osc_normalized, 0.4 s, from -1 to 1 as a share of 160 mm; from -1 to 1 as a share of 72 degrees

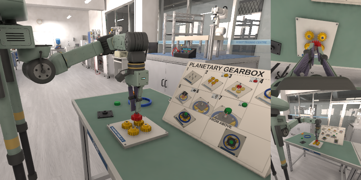R 542 -310 108, 0 0 -100, 10 -100 0, 9. Base. Camera 233 -858 354, 47 84 -27, 87 -49 0

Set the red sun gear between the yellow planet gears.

[-0.006, 0.014, -0.082, -0.003, 0.000, -0.005, 0.88, 0.000, 0.000, 0.000]
